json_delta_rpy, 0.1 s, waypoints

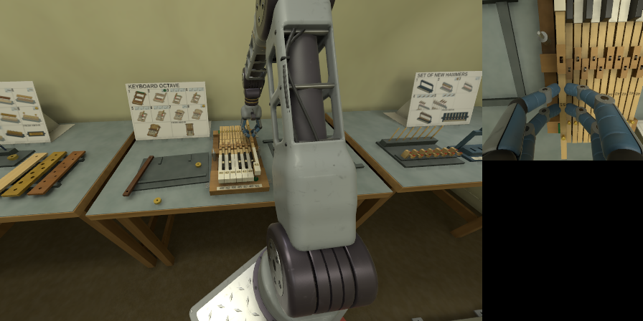R 819 -287 103, -2 1 -100, 50 86 0, 5, tips 18 -10 145, 18 10 145, -18 10 146, -18 -10 145. Base. Head -35 43. Camera 290 142 542, 60 -42 -68, -58 -82 0

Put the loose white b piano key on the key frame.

{"arm": {"position": {"x": 0.0, "y": 0.0, "z": -7.0}, "rotation": {"roll": -0.2, "pitch": -0.4, "yaw": 0.0}, "grip": 0.00, "thumb": {"thumb_x": 0.0, "thumb_y": 21.8, "thumb_z": -12.2}, "index": {"index_x": 0.0, "index_y": -33.0, "index_z": -20.9}, "middle": {"middle_x": 0.0, "middle_y": -34.1, "middle_z": -21.9}, "ring": {"ring_x": 0.0, "ring_y": 34.4, "ring_z": -21.7}}, "base": {"forward": 0.1, "left": 0.1, "turn_left": 0.0}, "head": {"pan": 0.2, "tilt": 0.1}}
